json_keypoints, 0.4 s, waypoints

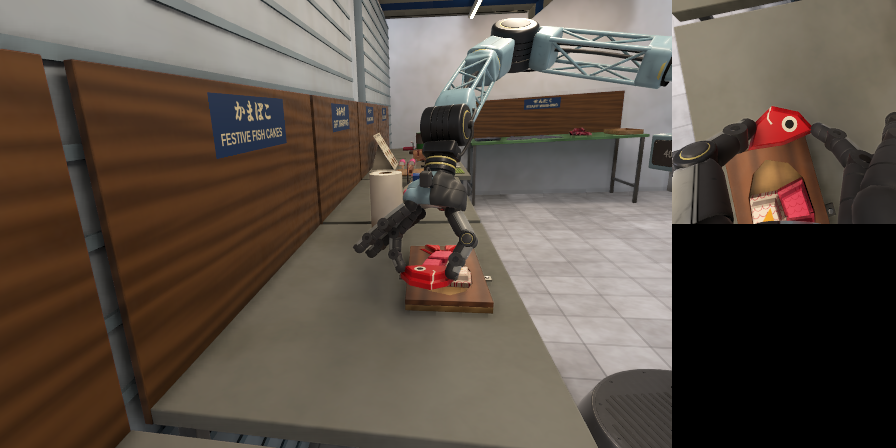R 756 129 853, 24 41 -88, 87 -50 1, 74, tips 0 -50 176, 30 126 156, 0 47 178, -30 126 155. Base. Camera 908 826 1127, 1 -97 -26, -100 0 -7
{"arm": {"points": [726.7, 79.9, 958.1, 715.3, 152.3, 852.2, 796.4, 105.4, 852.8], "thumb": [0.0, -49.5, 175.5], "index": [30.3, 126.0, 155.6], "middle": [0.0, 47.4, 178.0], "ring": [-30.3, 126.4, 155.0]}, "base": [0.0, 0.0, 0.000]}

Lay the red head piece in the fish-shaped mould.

{"arm": {"points": [688.6, 15.7, 949.3, 679.5, 84.2, 843.5, 750.1, 48.6, 844.0], "thumb": [0.0, -43.7, 175.0], "index": [30.3, 126.1, 155.5], "middle": [0.0, 39.8, 177.1], "ring": [-30.3, 126.5, 155.0]}}
